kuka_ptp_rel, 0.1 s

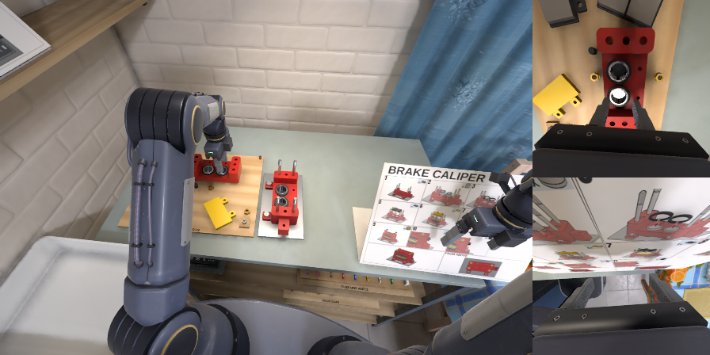R joints -23 20 -61 101 1 57 -42, 384 -419 962, 0 0 -100, 12 -99 0, 100. L joints -15 47 -35 75 6 60 79, 566 280 899, 0 0 -100, 100 3 0, 40. Torso joints 491. Base. Head 12 50. Camera 50 15 1500, 62 13 -77, 20 -98 0

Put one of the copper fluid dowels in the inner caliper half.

R: PTP_REL {A1 0.10, A2 0.10, A3 0.06, A4 -0.04, A5 0.08, A6 -0.02, A7 -0.05}
L: PTP_REL {A1 0.59, A2 1.42, A3 2.10, A4 -3.20, A5 -1.07, A6 1.71, A7 -5.42}
L: GRIP(24.3)
